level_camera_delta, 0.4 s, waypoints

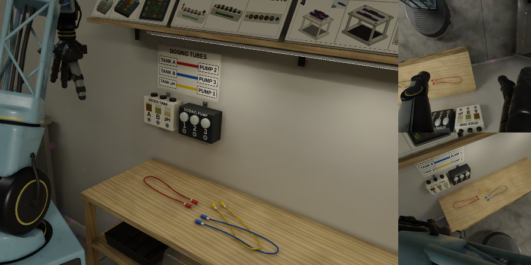R -446 356 1280, 2 100 1, -61 1 79, 152, tips 0 -92 176, 30 122 160, 0 90 178, -30 122 160. Base. Camera 1632, 2 37 93, 100 -5 0

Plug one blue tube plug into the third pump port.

R540531491509484485477t500516499i500503497m500483499r500503497 B500500500
